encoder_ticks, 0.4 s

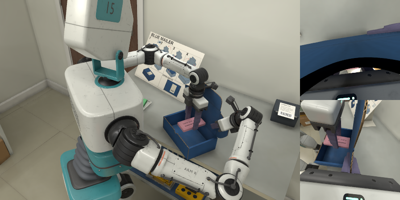R joints 62 40 -55 89 99 -77 -51, 512 -82 127, 0 67 -74, 100 1 2, 2. L joints 87 11 -85 89 87 -95 78, 441 -3 106, -1 1 -100, 1 -100 -1, 57. Torso joints 314. Base. Camera -132 -753 951, 34 72 -61, 91 -42 1
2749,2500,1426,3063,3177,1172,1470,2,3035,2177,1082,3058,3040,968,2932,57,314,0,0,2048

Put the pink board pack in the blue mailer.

2750,2500,1426,3062,3178,1171,1469,0,3037,2110,1077,2990,3033,978,2930,47,314,0,0,2048
